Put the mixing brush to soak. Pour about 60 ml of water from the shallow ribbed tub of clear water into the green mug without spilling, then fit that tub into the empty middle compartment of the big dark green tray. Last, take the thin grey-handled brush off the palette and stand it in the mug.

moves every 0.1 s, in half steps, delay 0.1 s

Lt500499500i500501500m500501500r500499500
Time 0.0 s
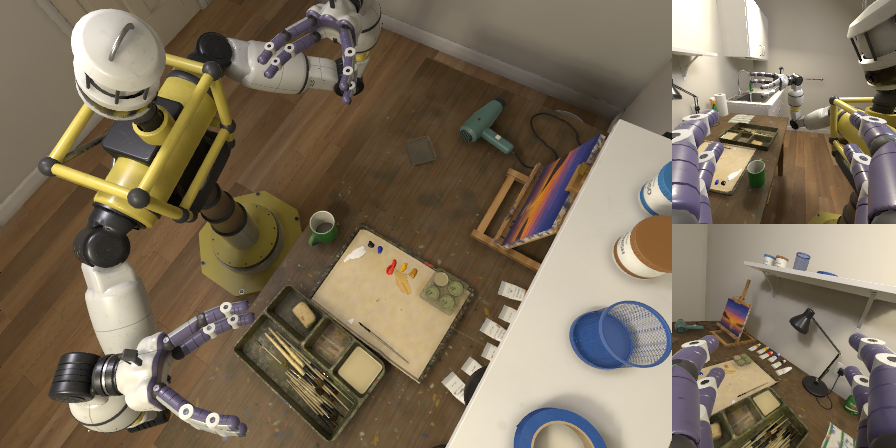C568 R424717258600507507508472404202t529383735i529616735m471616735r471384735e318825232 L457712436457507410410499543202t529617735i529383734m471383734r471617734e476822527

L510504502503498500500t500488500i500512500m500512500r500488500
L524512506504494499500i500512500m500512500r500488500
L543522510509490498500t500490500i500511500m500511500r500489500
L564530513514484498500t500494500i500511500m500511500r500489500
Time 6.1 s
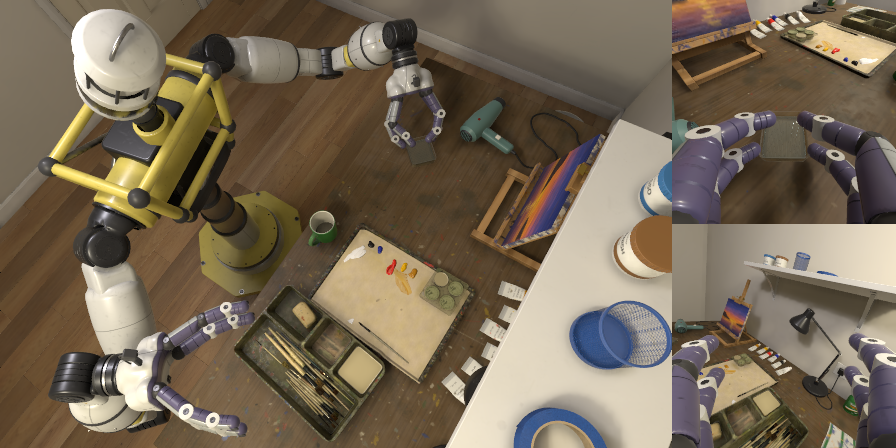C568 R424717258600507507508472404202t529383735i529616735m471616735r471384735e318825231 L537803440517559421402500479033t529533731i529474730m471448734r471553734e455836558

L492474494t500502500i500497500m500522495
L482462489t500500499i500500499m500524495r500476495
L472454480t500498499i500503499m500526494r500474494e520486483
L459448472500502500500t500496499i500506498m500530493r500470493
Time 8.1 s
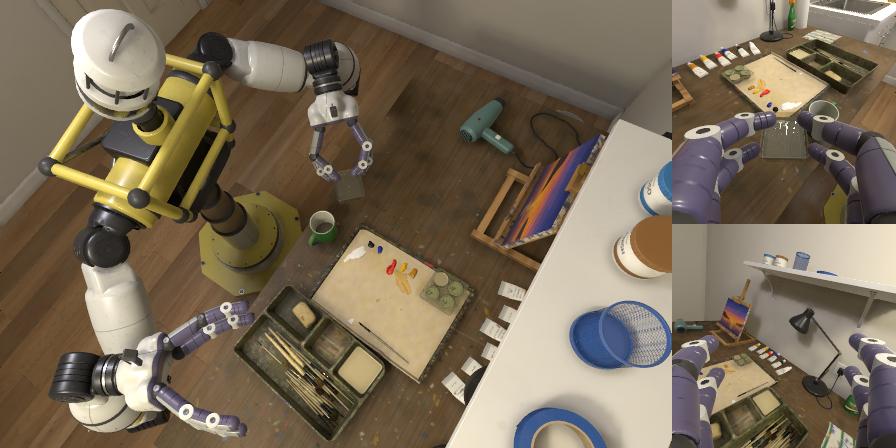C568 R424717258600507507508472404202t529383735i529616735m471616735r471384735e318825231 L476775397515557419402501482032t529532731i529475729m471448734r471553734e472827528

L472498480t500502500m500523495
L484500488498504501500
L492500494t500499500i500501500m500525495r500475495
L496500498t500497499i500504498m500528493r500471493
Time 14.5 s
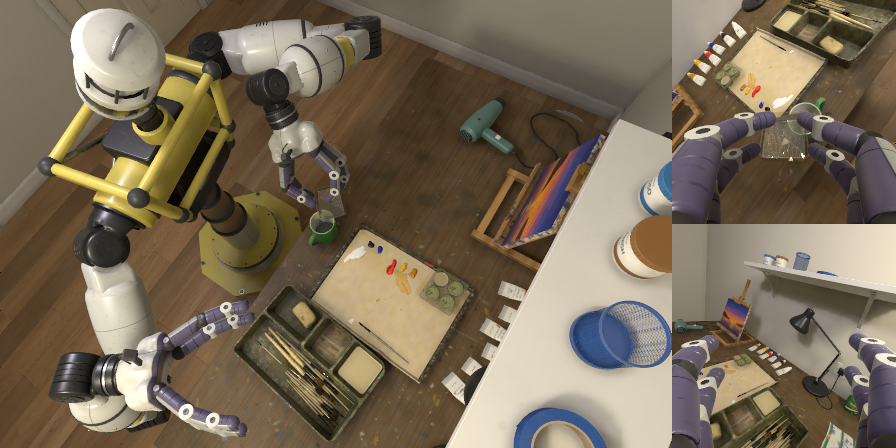C568 R424717258600507507508472404202t529383735i529616735m471616735r471384735e318825232 L460772379532577445406533491033t529533731i529474729m471448734r471553734e494759512

Lt500501500i500499500m500525495r500475495
Lt500495499i500506498m500530493r500469493
Lt500493498i500509497m500533492r500467492
hold
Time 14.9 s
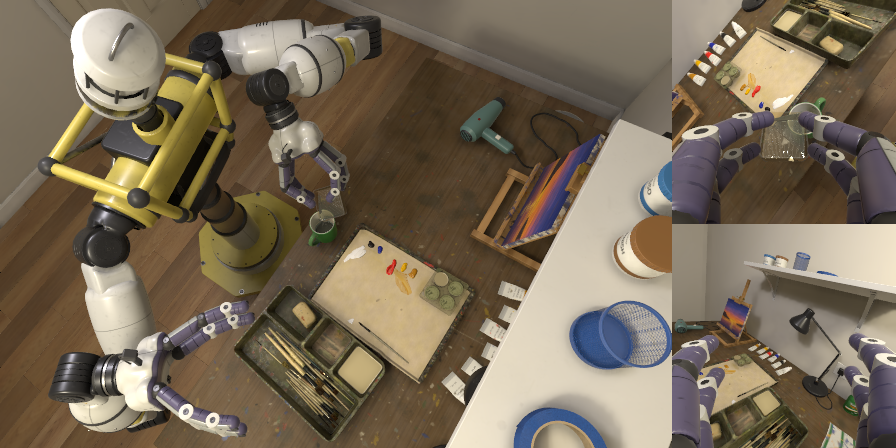C568 R424717258600507507508472404202t529383735i529616735m471616735r471384735e318825232 L460772379532577445406533491033t529532730i529474729m471448734r471553734e494759512

Lt500499500i500501500m500530493r500469493
Lt500504501i500495502m500527494r500472494
Lt500505502i500493503m500525495r500475495
Lt500505501i500493502m500523495r500477495
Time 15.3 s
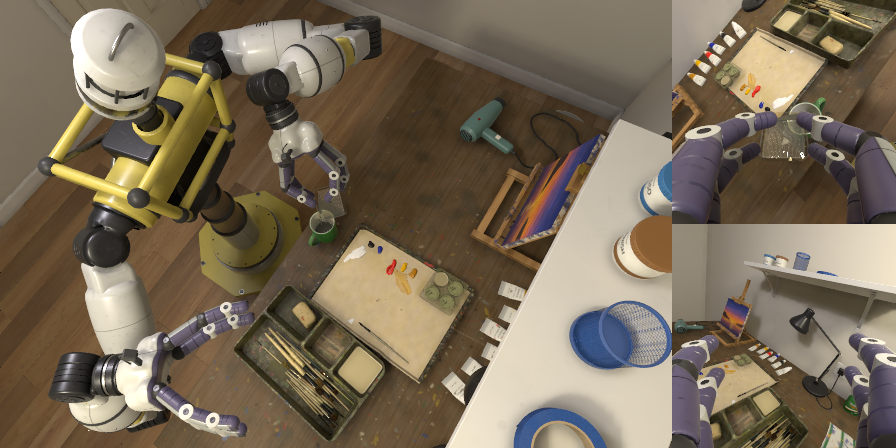C568 R424717258600507507509472404202t529383735i529616735m471616735r471384735e318825232 L460772379532577445406533491030t529531730i529476729m471448734r471553734e494759512

Lt500503501i500496501r500476495
Lt500501500i500500499m500525495r500474495
Lt500496499i500506498m500530493r500470493
Lt500495498i500507497m500532492r500468492
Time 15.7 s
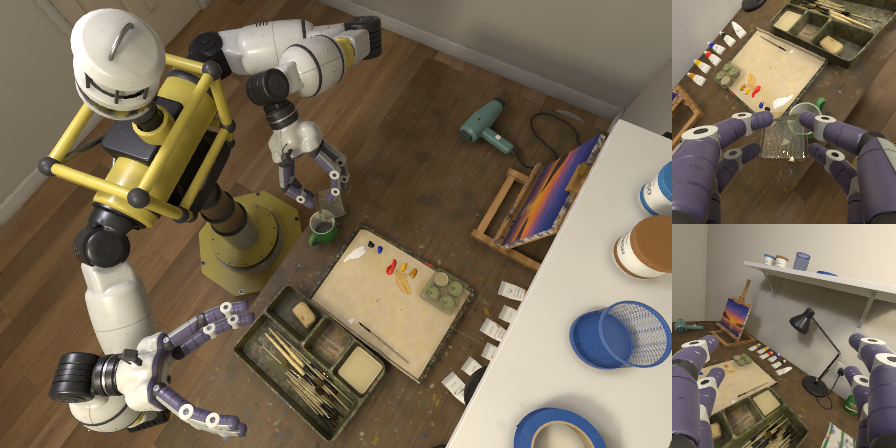C568 R424717258600507507508472404202t529383735i529616735m471616735r471384735e318825232 L460772379532577445406533491037t529535731i529472730m471448734r471553734e494759512

hold
Lt500499500i500501500m500530493r500470493
Lt500502501i500497502m500528494r500471494
Li500496502m500527494r500473494
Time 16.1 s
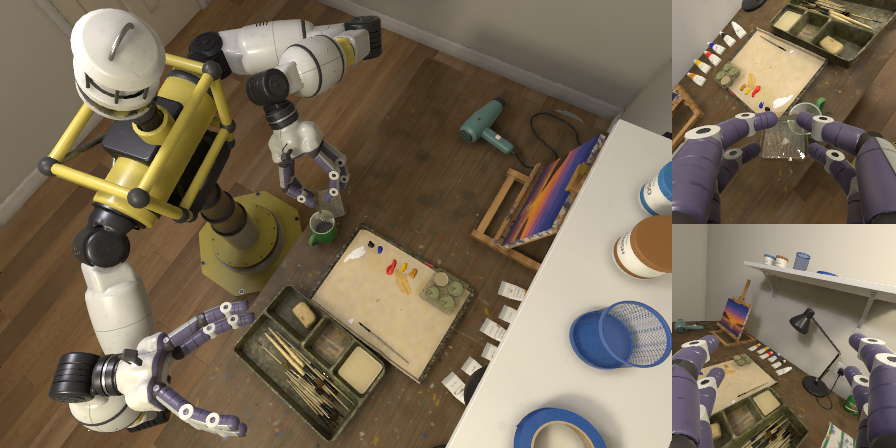C568 R424717258600507507509472404202t529383735i529616735m471616735r471384735e318825232 L460772379532577445406533491028t529531730i529477728m471448734r471553734e494759512

Lt500503501i500496501m500526494r500474494
Li500497501m500525495r500475495
hold
Lt500499500i500501500m500526494r500473494
